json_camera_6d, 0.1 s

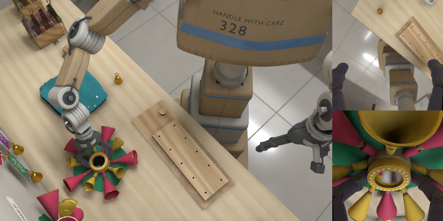R -250 185 1121, 15 72 68, 91 -37 20, 61, tips 0 -37 145, 0 41 146. L 304 98 741, -2 43 90, -100 -9 2, 126, tips 0 75 146, 0 -74 147. Base. Camera 1130, 2 -43 -90
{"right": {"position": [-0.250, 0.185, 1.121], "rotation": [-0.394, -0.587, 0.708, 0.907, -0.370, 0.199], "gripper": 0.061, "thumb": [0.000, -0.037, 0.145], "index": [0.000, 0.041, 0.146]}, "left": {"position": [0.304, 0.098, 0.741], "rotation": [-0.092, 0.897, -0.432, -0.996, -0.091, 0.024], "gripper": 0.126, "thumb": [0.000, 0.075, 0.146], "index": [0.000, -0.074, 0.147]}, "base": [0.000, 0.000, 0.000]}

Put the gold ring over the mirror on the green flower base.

{"right": {"position": [-0.248, 0.191, 1.136], "rotation": [-0.394, -0.594, 0.702, 0.908, -0.370, 0.196], "gripper": 0.046, "thumb": [0.000, 0.004, 0.129], "index": [0.000, -0.019, 0.117]}, "left": {"position": [0.304, 0.099, 0.740], "rotation": [-0.092, 0.897, -0.432, -0.996, -0.091, 0.024], "gripper": 0.126, "thumb": [0.000, 0.075, 0.146], "index": [0.000, -0.074, 0.147]}, "base": [0.000, 0.000, 0.000]}
